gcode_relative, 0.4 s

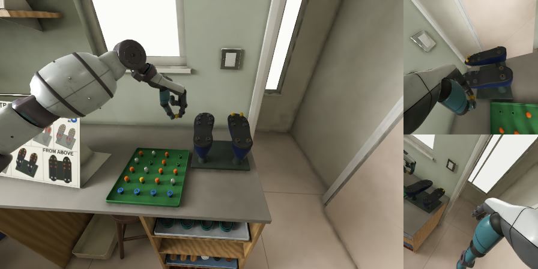R 469 -433 470, 0 0 -100, 100 0 0, 119, tips 21 -14 152, 30 130 154, 6 130 155. L 799 140 207, 0 -1 -100, -48 88 -1, 1, tips 21 -44 153, 24 -74 154, 9 -56 79. Base. Head 3 36. Camera 243 5 514, 81 4 -59, 5 -100 0

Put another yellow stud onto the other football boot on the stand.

T2 G91 G1 X55.4 Y-72.8 Z5.8 A0.0 B0.0 C0.0 S0.0
